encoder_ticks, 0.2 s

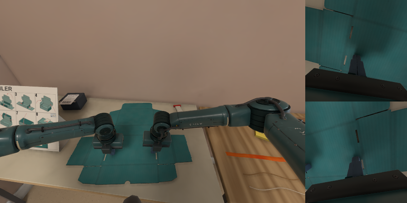R joints 79 30 -101 103 -109 67 -97, 436 -61 17, 12 14 -98, -9 -99 -15, 0. L joints 77 33 -99 101 68 -78 66, 455 126 16, 12 6 -99, -10 -99 -7, 0. Torso joints 321. Base. Camera 115 -12 526, 81 -12 -58, -14 -99 0
2942,2388,898,3220,811,2811,944,0,2927,2421,927,3195,2826,1157,2802,0,321,0,0,2048

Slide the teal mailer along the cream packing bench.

2941,2398,893,3222,811,2809,924,0,2921,2413,927,3195,2823,1157,2821,5,320,0,0,2048
